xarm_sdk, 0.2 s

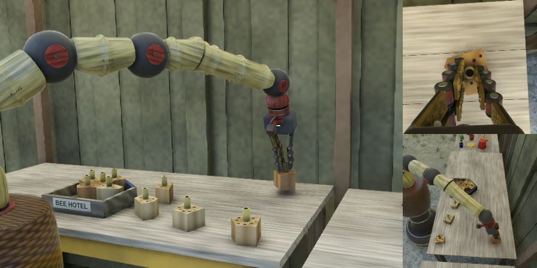R 719 -605 103, 35 -7 -93, -21 -98 0, 15. Camera -735 -701 416, 96 24 -15, 24 -97 -3
arm.set_servo_cartesian([719.3, -605.4, 103.2, -179.8, -21.2, -12.4])
arm.set_gripper_position(99)

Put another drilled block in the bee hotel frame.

arm.set_servo_cartesian([709.9, -582.3, 149.8, -180.0, -20.6, -19.4])
arm.set_gripper_position(0)
